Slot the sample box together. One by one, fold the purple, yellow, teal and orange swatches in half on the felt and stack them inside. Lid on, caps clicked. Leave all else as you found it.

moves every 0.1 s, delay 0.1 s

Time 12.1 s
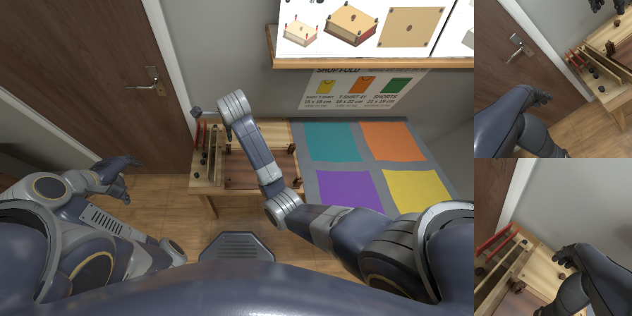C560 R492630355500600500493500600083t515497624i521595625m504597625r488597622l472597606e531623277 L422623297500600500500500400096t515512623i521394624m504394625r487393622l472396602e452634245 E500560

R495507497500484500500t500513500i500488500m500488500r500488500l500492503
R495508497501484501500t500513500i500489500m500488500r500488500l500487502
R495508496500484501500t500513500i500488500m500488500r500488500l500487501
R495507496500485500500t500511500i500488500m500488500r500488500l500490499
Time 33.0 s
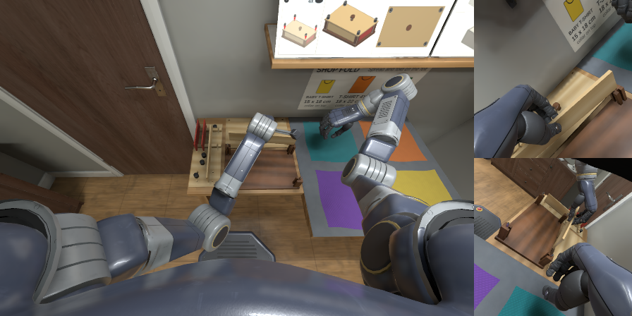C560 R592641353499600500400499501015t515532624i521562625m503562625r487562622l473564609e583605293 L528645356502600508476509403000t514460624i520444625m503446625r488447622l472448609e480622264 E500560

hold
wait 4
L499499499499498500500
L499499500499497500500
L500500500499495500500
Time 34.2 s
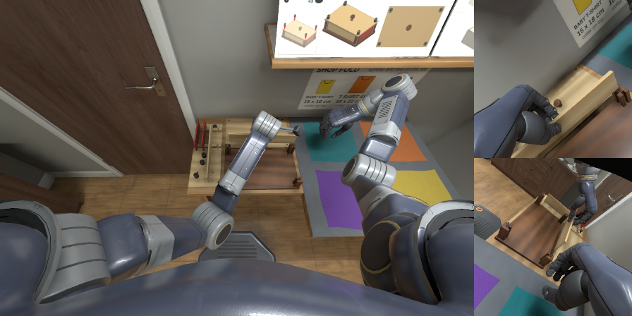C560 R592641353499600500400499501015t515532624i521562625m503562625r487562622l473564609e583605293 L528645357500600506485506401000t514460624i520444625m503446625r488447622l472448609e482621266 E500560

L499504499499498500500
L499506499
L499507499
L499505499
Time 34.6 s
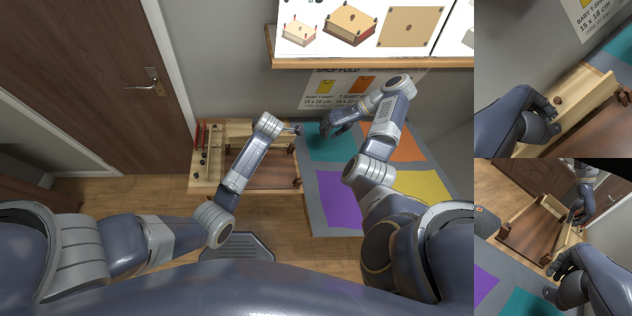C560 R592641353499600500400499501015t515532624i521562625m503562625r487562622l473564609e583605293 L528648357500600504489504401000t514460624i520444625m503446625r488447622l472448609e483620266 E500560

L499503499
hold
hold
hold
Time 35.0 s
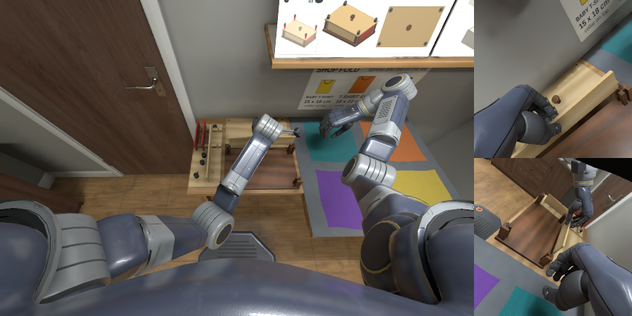C560 R592641353499600500400499501015t515532624i521562625m503562625r487562622l473564609e583605293 L528650357500600504489504401000t514460624i520444625m503446625r488447622l472448609e482621266 E500560

L499501499
L499503499
L499505499
L499506498501500500500
L499506498
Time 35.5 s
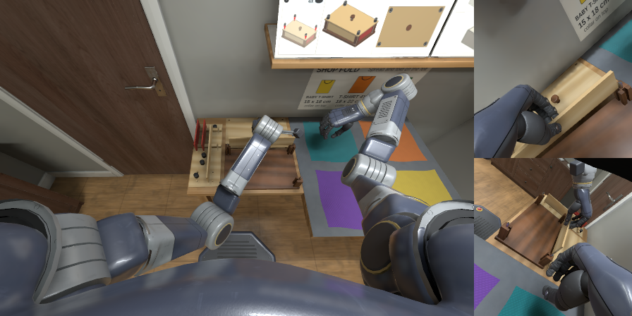C560 R592641353499600500400499501015t515532624i521562625m503562625r487562622l473564609e583605293 L528651357500600504489504401000t514460624i520444625m503446625r488447622l472448609e482621266 E500560

L499505499
L499504499t497467483
L499504499
hold
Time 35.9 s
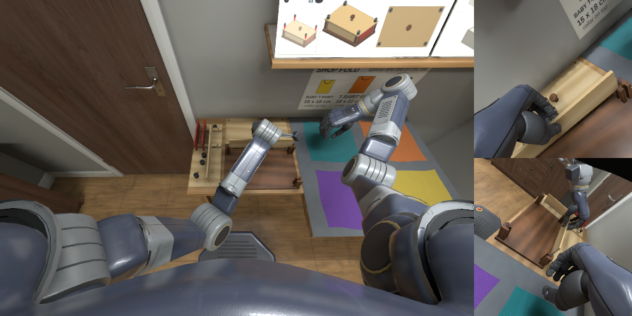C560 R592641353499600500400499501015t515532624i521562625m503562625r487562622l473564609e583605293 L528654357500600505489505401000t514460624i520444625m503446625r488447622l472448609e481622265 E500560

hold
hold
L499501499
L499503499
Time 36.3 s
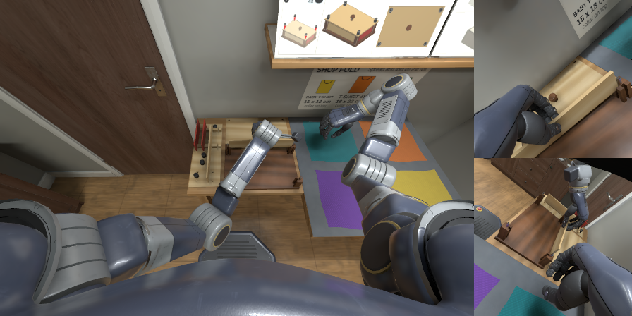C560 R592641353499600500400499501015t515532624i521562625m503562625r487562622l473564609e583605293 L528655357500600505489505401000t514460624i520445625m503446625r488447622l472448609e481622265 E500560

L498506499
L498507499
L499508499
L499508499
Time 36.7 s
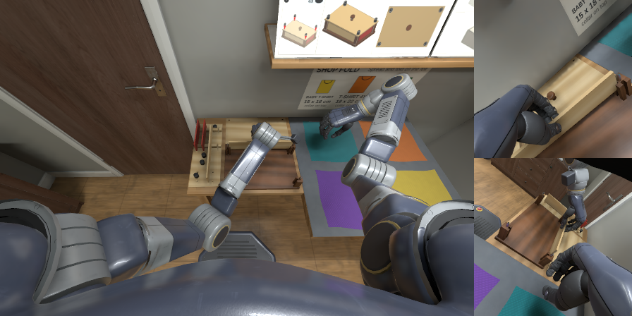C560 R592641353499600500400499501015t515532624i521562625m503562625r487562622l473564609e583605293 L528658357500600505489505401000t514460624i520445625m503446625r488447622l472448609e480622265 E500560

L499508499
L499508499
L499508499
L498508499
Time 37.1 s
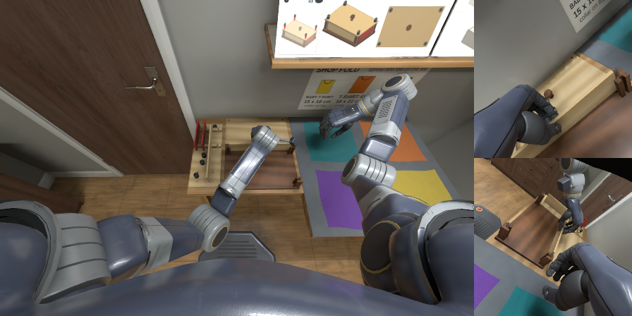C560 R592641353499600500400499501015t515532624i521562625m503562625r487562622l473564609e583605293 L528662357500600505489505401000t514460624i520445625m503446625r488447622l472448609e479623264 E500560

L498508499500500501500
L499508499
L499507499
L499505499
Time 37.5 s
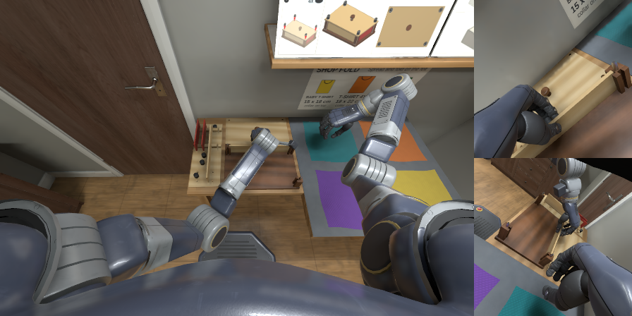C560 R592641353499600500400499501015t515532624i521562625m503562625r487562622l473564609e583605293 L528666357499600505488504401000t514460624i520445625m503446625r488447622l472448609e479623264 E500560

hold
hold
Lt498475489i499517492m501508496r500503499
Lt499491497i500506498m500503499r500501500
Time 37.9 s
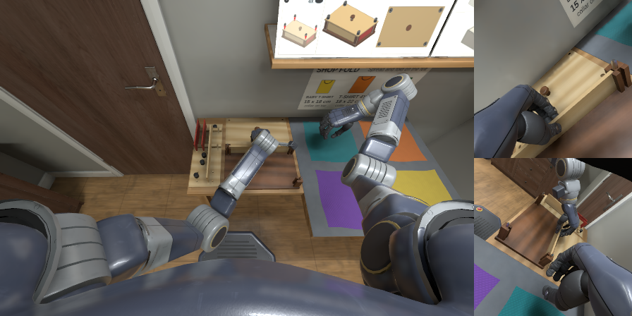C560 R592641353499600500400499501015t515532624i521562625m503562625r487562622l473564609e583605293 L528667357499600505489505401000t514460624i520445625m503446625r488447622l472448609e479623264 E500560

Lt500501500i501499500m500499500r500499500l500499500
Lt501502500i502498500m500498500r500498500l500497500
L498501499t500503500i501497500m500497500r500496500l500496500
Lt500503500i500496500m500496500r500495500l500495500
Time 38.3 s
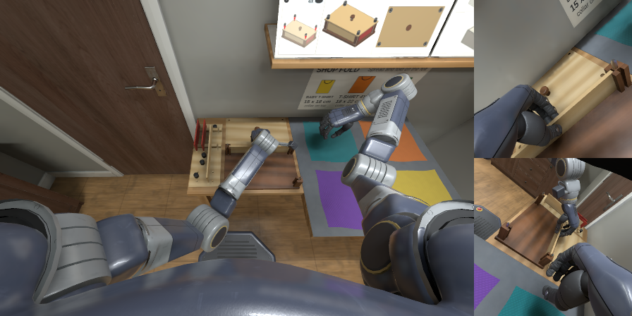C560 R592641353499600500400499501015t515532624i521562625m503562625r487562622l473564609e583605293 L528667357499600505488505401004t514463625i520442625m503444625r487446622l472447609e479623264 E500560

Lt500509499i501491500m500491500r501492499l500491500
Lt500507500i501494500m500494500r500492499
Lt501505500i501497500m501496500l500493500
Li500501500l500495500
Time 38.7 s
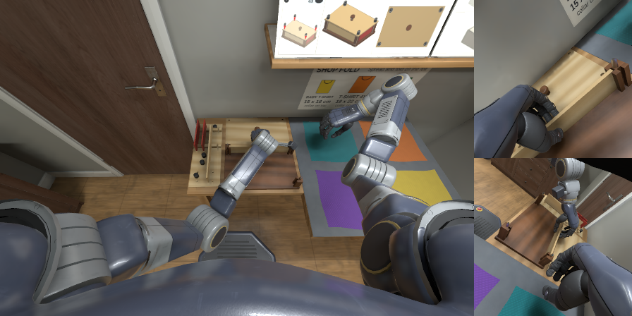C560 R592641353499600500400499501015t515532624i521562625m503562625r487562622l473564609e583605293 L528667357499600505489505401019t514470624i521435625m503436625r488437621l472438609e479623264 E500560

hold
hold
L499492499e505498499
L499483499
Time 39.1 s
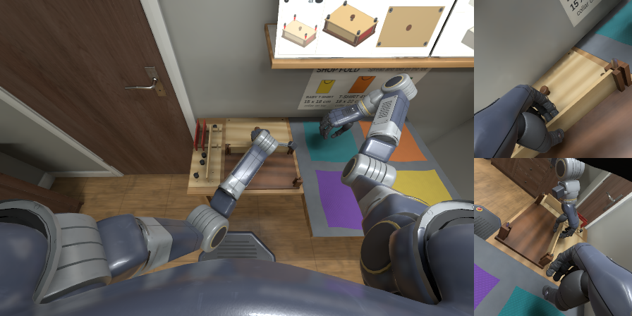C560 R592641353499600500400499501015t515532624i521562625m503562625r487562622l473564609e583605293 L528667357499600505488504401019t515471625i521436625m504436625r487436621l472434609e479623264 E500560

L500474499
L499468499
L498467499
L495472498500501500500
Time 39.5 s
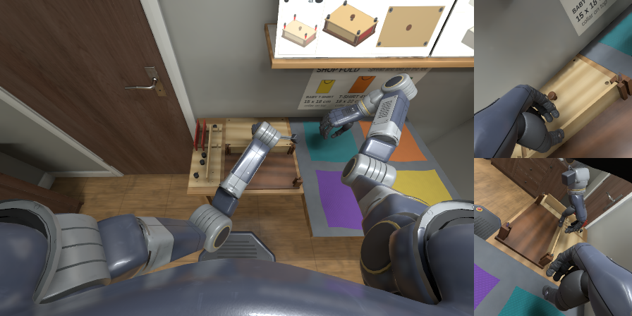C560 R592641353499600500400499501015t515532624i521562625m503562625r487562622l473564609e583605293 L528655357499600505488505401019t515471625i521436625m504436625r487435621l472434609e481622264 E500560

L489480498500507500500
L483488499500513500500
L478495498499516500500
L476498498499517500500
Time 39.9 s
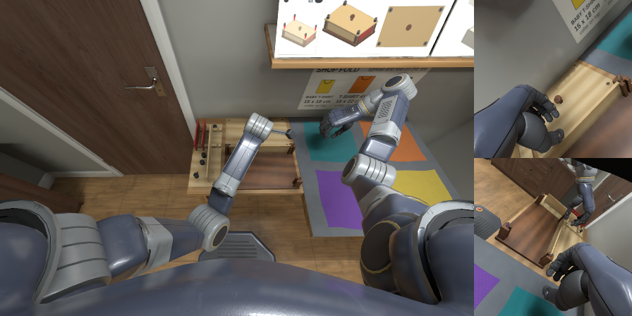C560 R592641353499600500400499501015t515532624i521562625m503562625r487562622l473564609e583605293 L522648357499600505475505403019t515471625i521436625m504436625r487435621l472434609e479623265 E500560

L475499498499517500500
L475500497500517500500
L476500497500517500500
L476499497499517500500
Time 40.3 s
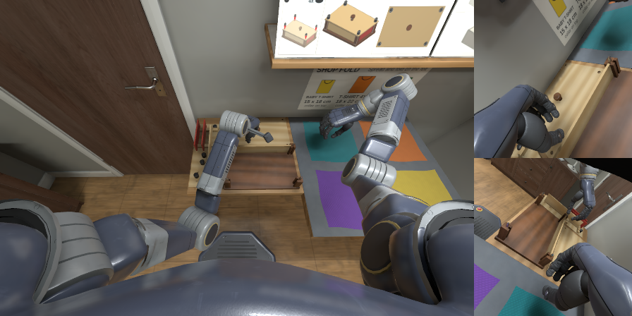C560 R592641353499600500400499501015t515532624i521562625m503562625r487562622l473564609e583605293 L512648356500600504451504413019t515471625i521436625m504436625r487435621l472434609e473626264 E500560

L475499498499517501500
L475500498500517501500
L475500498500517500500
L475499497499518500500
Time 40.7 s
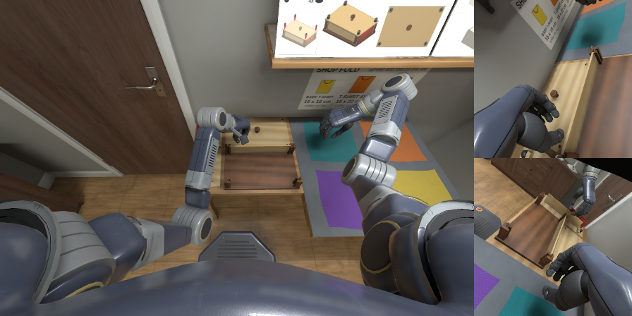C560 R592641353499600500400499501015t515532624i521562625m503562625r487562622l473564609e583605293 L502648355500600504431503428019t515471625i521436625m504436625r487435621l472434609e468627267 E500560

L476499497499518500500
L476499498500517500500
L476499498500517500500e498494515
L476499498499517501500
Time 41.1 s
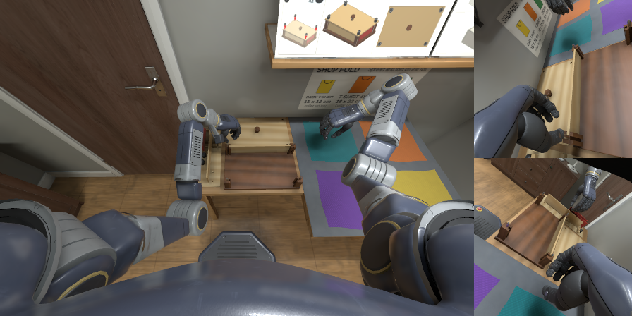C560 R592641353499600500400499501015t515532624i521562625m503562625r487562622l473564609e583605293 L492647354501600503414502449019t515471625i521436625m504436625r487435621l472434609e465626271 E500560

L476500497499517501500
L475499497499517500500
L475499497499517500500
L475499498500517501500
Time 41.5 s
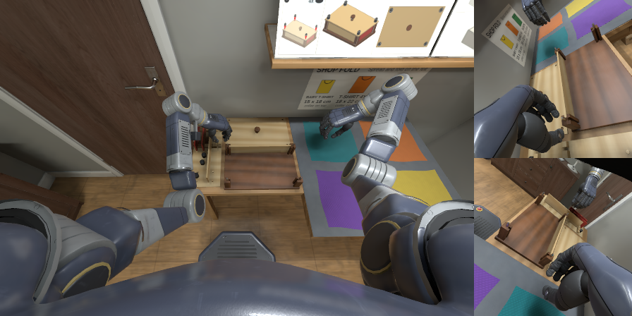C560 R592641353499600500400499501015t515532624i521562625m503562625r487562622l473564609e583605293 L481647354501600501404501473019t515471625i521436625m504436625r487435621l472434609e463623278 E500560

L476500498500517501500
L476500498499517500500
L479504497499516500500
L482509498500513501500
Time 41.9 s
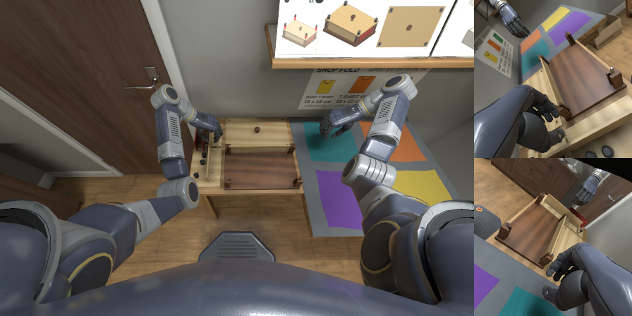C560 R593641353499600500400499501015t515532624i521562625m503562625r487562622l473564609e583605293 L471648353501600501400501498019t515471625i521436625m504436625r487435621l472434609e458620285 E500560

L488518499500508501500
L494524498
L498524498
L499518499
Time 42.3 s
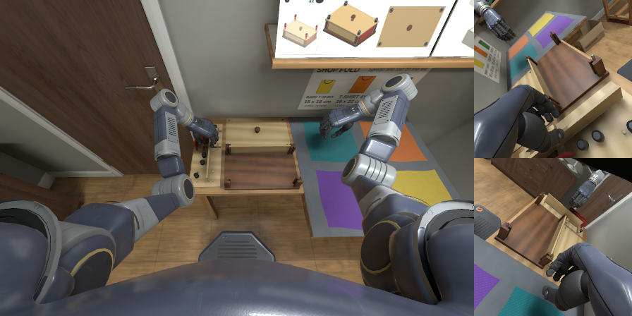C560 R593641353500600500400500501015t515532624i521562625m503562625r487562622l473564609e583605293 L467656353500600500400500509019t515471625i521436625m504436625r487435621l472434609e455620286 E500560

L500509499
hold
hold
L499499499
L499500499
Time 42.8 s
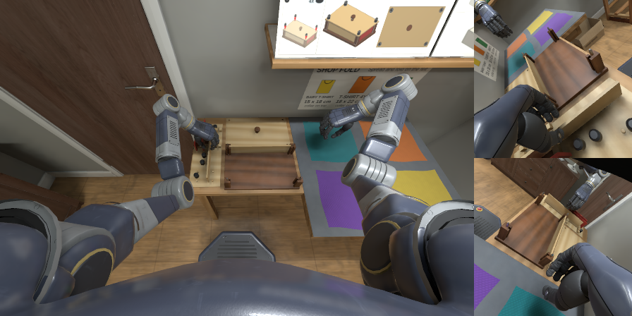C560 R593641353499600500400500501015t515532624i521562625m503562625r487562622l473564609e583605293 L467660353500600500400500509019t515471625i521436625m504436625r487435621l472434609e454620285 E500560

L499502499
L499505499
L499509499
L499512499
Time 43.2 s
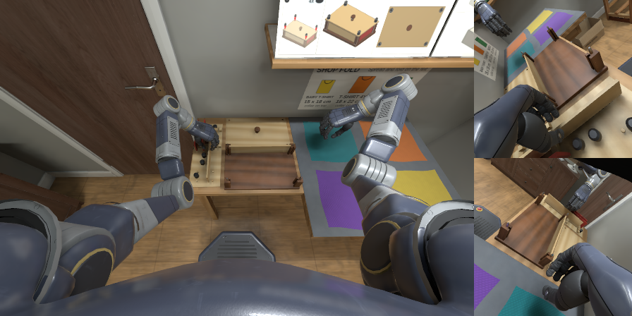C560 R593641353499600500400500501015t515532624i521562625m503562625r487562622l473564609e583605293 L467662353500600500400500508019t515471625i521436625m504436625r487435621l472434609e454621285 E500560

L499513499
L499512499
L499510499
L500506499500500499500
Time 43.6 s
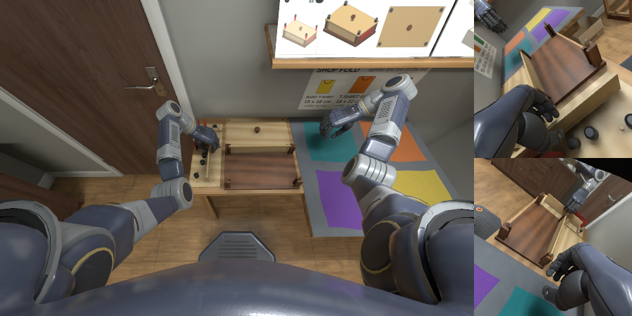C560 R593641353500600500400500501015t515532624i521562625m503562625r487562622l473564609e583605293 L467667353500600500400500508019t515471625i521436625m504436625r487435621l472434609e454621285 E500560

L500503499
hold
hold
Lt500494500i500504500m500504500r500503500l500505500
Lt500493500i500505500m500505500r500504500
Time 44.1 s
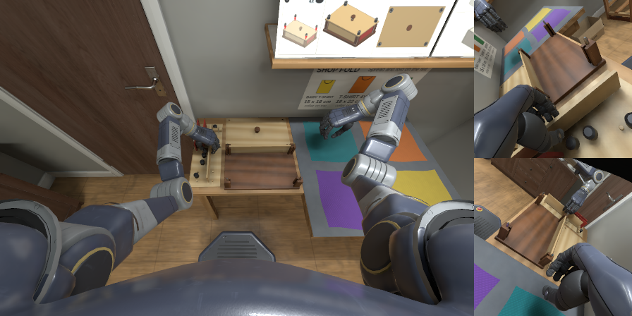C560 R593641353500600500400500501015t515532624i521562625m503562625r487562622l473564609e583605293 L467669353501600500400501508019t515470625i521436625m504436625r487436621l472434609e453621285 E500560

Li500505500m500505500r500504500l500506500
Lt500494500i500506500m500505500r500504500l500506500
Lt500495500i500505500m500505500r500504500l500506500
Lt500495500i500506500m500505500r500504500l501506500
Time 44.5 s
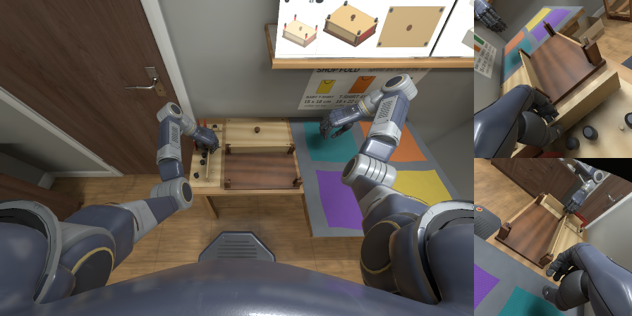C560 R593641353500600500400500501015t515532624i521562625m503562625r487562622l473564609e583605293 L467669353501600500400501508005t515463625i521443626m504443626r487441621l472442609e454621285 E500560

Lt500499499i500501499m500505499r500505500
Lt500490497i500505498m500502499r500508500l500504500
Lt502476490i499512495m500504497l500503500
Lt504464482i499518492m500507495
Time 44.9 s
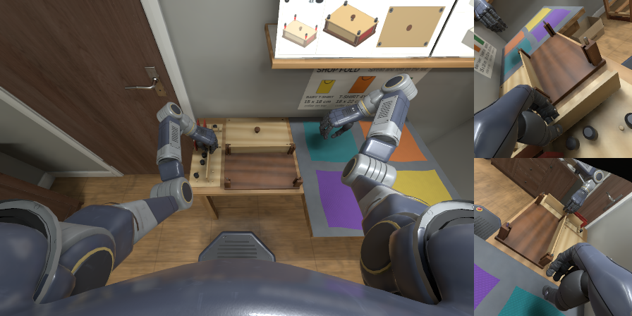C560 R593641353499600500400500501015t515532624i521562625m503562625r487562622l473564609e583605293 L467669353501600500400501508002t515462625i521444626m504446626r487447622l472447609e454621285 E500560

Lt505462480i499520491m500509495r501506497
Lt504464480r502507497
Lt504465481i498521490
hold
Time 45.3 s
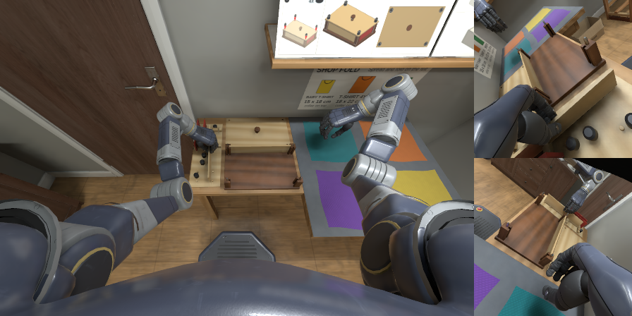C560 R593641353499600500400499501015t515532624i521562625m503562625r487562622l473564609e583605293 L467669353501600500400501509000t515459624i517444625m503446625r487448622l473449609e453621285 E500560

Lr501506497
hold
L499495498
L499489498
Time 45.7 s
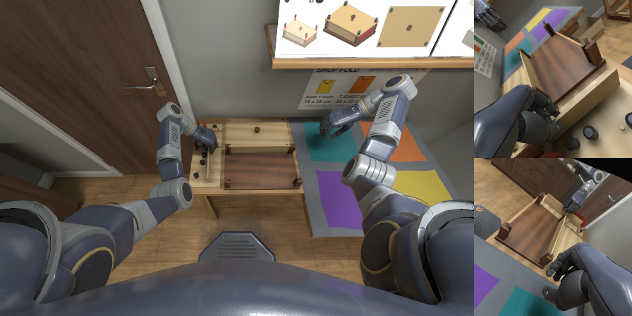C560 R593641353500600500400500501015t515532624i521562625m503562625r487562622l473564609e583605293 L467669353501600500400501509000t518460625i524445626m503446624r488448622l473449609e454621285 E500560

L499481499
L500473499t500465481
L500468499
L500468499e505493509
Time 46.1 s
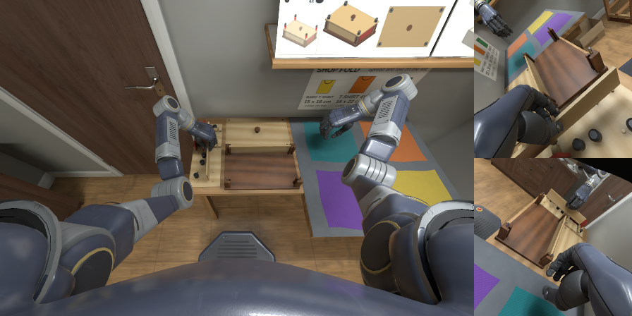C560 R593641353500600500400500501015t515532624i521562625m503562625r487562622l473564609e583605293 L467659353501600500400501508000t519460625i525445626m503446624r488449622l473449609e454621285 E500560

L500469499
L500470499t499465481i495521490
L503475497499497500500
L507481494499493500500
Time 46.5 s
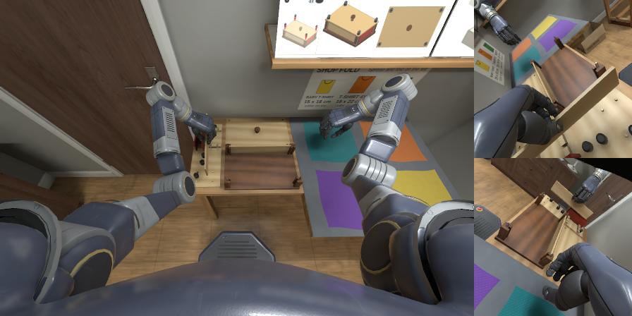C560 R593641353499600500400500501015t515532624i521562625m503562625r487562622l473564609e583605293 L467646353501600500400501508000t518460624i522444626m503447624r488449621l473449609e456618288 E500560

L512489490500490500500
L517495488500488500500
L519499487500486500500t498466481i499523489
L519499487500486500500
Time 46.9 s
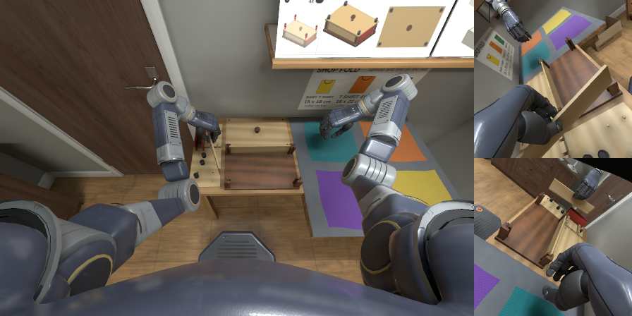C560 R593641353500600500400500501015t515532624i521562625m503562625r487562622l473564609e583605293 L474642349500600500400500492000t518459624i521443626m503447624r488450621l473449609e459621284 E500560

L518499487500486500500
L518499487500485500500
L518499487500485500500
L519499487500486499500
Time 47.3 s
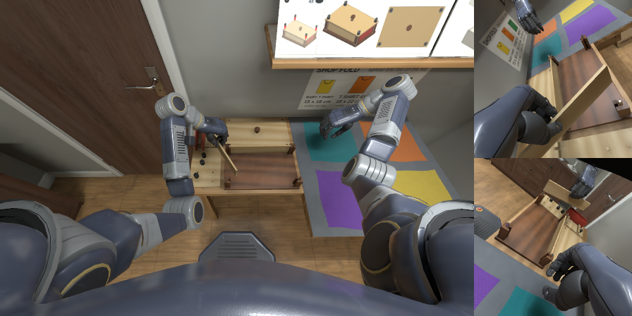C560 R593641353499600500400499501015t515532624i521562625m503562625r487562622l473564609e583605293 L482642343500600500405500470000t517459624i520443626m503447624r488450621l473449609e462626274 E500560

L519500487501486499500t497466482
L518500487501486500500
L518499487500486500500
L519499487500486500500
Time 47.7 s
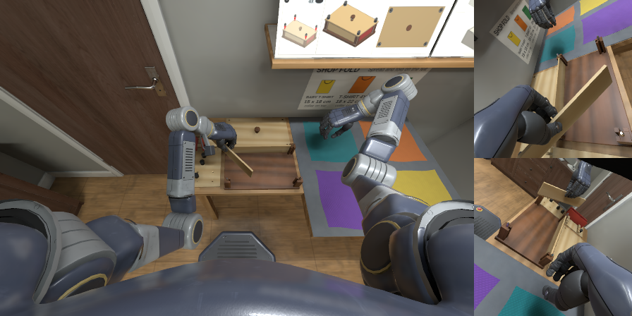C560 R592641353499600500400499501015t515532624i521562625m503562625r487562622l473564609e583605293 L491642338500600500413500450000t517459624i520443626m503447624r488450621l473449609e462629263 E500560

L519499487500486500500
L518500487500485500500
L518500488500485500500
L519501487500486500500
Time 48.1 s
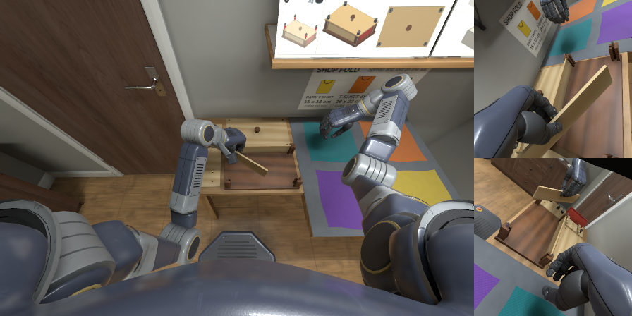C560 R592641353499600500400499501015t515532624i521562625m503562625r487562622l473564609e583605293 L499642333500600500427500432000t517459624i520443626m503447624r488450621l473449609e460632256 E500560

L519501487500486499500
L519502487500486499500t496466482
L519502488500485500500
L519501488501485500500
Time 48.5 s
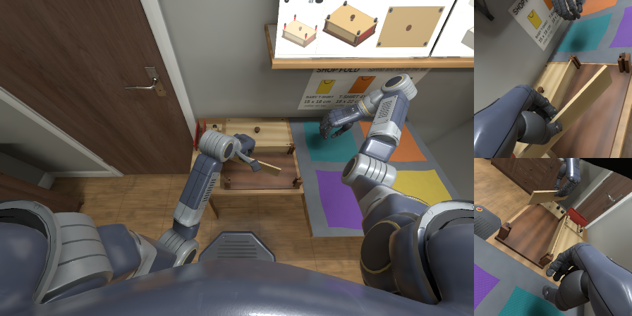C560 R592641353499600500400499501015t515532624i521562625m503562625r487562622l473564609e583605293 L508643328500600500443500418000t517459624i520443626m503447624r488450621l473449609e458633251 E500560

L518501487500486500500
L518502487500486500500e509499497
L519502487500485500500
L519501487500485500500
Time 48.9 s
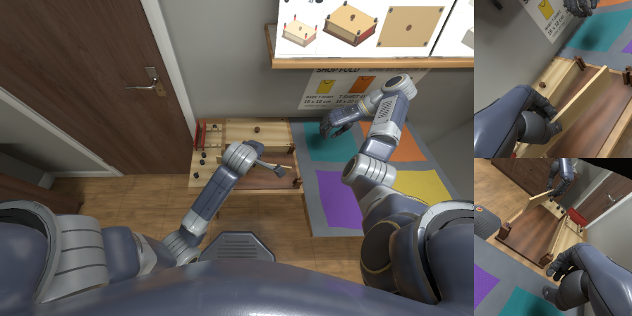C560 R592641353499600500400500501015t515532624i521562625m503562625r487562622l473564609e583605293 L516644323500600501462501407000t516459624i520443626m503447624r488450621l473449609e460632249 E500560

L519501488500486500500
L519501487500486500500
L516501488500488500500
L512501491500491500500t495466482i499524489m502508497
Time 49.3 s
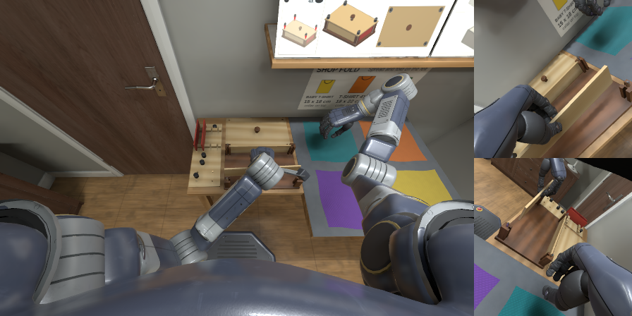C560 R592641353499600500400500501015t515532624i521562625m503562625r487562622l473564609e583605293 L525645318500600501483501401000t516459624i520443626m503447624r488450621l473449609e465631249 E500560

L507500495500494500500
hold
Lt495466481i498523489m501507497
hold
